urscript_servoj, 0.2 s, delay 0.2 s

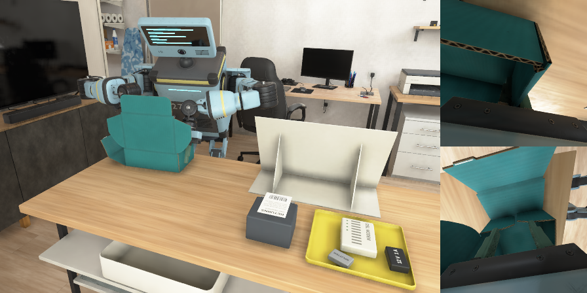R joints 125 29 -86 98 91 -94 -18, 520 -109 885, 2 0 -100, -100 4 -2, 62. L joints 129 34 -103 114 65 -74 81, 547 121 835, 43 -2 -90, 6 100 1, 9. Torso joints 322. Base. Camera 1619 528 1350, -90 -22 -37, -24 97 1
servoj([2.1743, 0.5016, -1.5010, 1.7182, 1.5968, -1.6434, -0.3161]) # right
rq_move(112) # right
servoj([2.2483, 0.5970, -1.7986, 1.9810, 1.1328, -1.2984, 1.4203]) # left
rq_move(234) # left
set_torso([0.322])
set_base([0.000, 0.000, 0.0000])

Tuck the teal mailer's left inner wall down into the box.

servoj([2.1620, 0.5012, -1.5100, 1.7132, 1.5919, -1.6372, -0.3220]) # right
rq_move(109) # right
servoj([2.2348, 0.5998, -1.8019, 1.9775, 1.1173, -1.2886, 1.4223]) # left
rq_move(238) # left
set_base([0.000, 0.000, 0.0003])
